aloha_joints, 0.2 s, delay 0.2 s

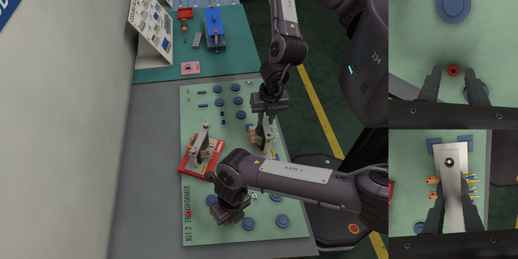R joints 119 12 -111 112 -67 22 98, 385 2 920, 0 0 -100, -100 -1 0, 24. L joints 107 42 -127 85 -65 14 -107, 539 289 819, 0 0 -100, -86 -50 0, 33. Torso joints 658. Base. Camera 587 587 1659, 4 -61 -79, -100 4 -9
[1.859, 0.730, -2.214, 1.488, -1.138, 0.242, -1.872, 0.30, 2.084, 0.212, -1.930, 1.946, -1.163, 0.378, 1.707, 0.22, 0.658, 0.000, 0.000, 0.000]

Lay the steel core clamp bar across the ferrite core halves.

[1.827, 0.736, -2.190, 1.479, -1.141, 0.220, -1.881, 0.30, 2.044, 0.200, -1.957, 1.942, -1.140, 0.330, 1.710, 0.12, 0.658, 0.000, 0.000, 0.000]
